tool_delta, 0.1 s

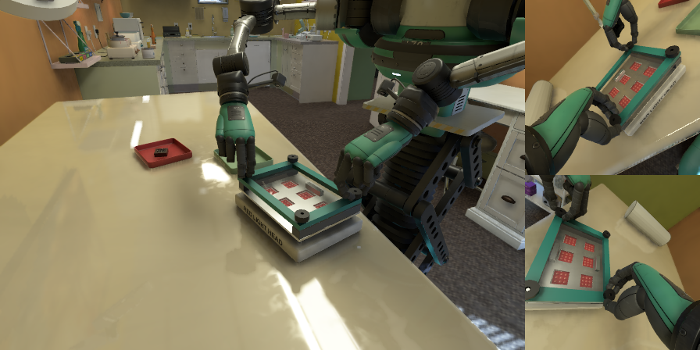R -36 284 556, 0 100 -1, 15 -1 -99, 16, tips 16 31 124, 23 63 125, 5 62 124, -10 43 56, -22 42 51. L 179 285 471, 1 100 0, 97 -1 26, 16, tips 15 -31 124, 23 -63 125, 5 -62 124, -10 -43 56, -22 -41 51. Base. Camera 380, 0 47 88, 100 -1 0

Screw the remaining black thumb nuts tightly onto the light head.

R502501497500500500487t500500500r500500500l501499500 L502499496500501496487t500499500r500500500l500500500 B500500500
